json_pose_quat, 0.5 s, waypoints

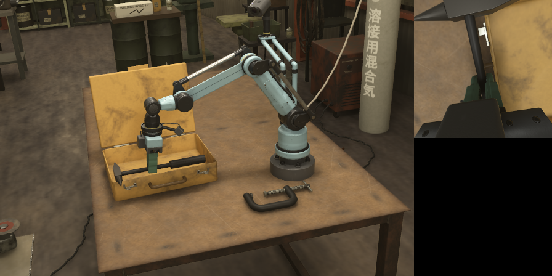R 493 98 957, 11 2 -99, 19 -98 0, 13. Camera 410 1619 1752, -6 -91 -42, -99 10 -6
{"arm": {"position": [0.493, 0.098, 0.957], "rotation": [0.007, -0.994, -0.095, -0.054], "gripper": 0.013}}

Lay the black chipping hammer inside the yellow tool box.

{"arm": {"position": [0.497, -0.011, 0.955], "rotation": [0.006, -0.994, -0.102, -0.050], "gripper": 0.000}}
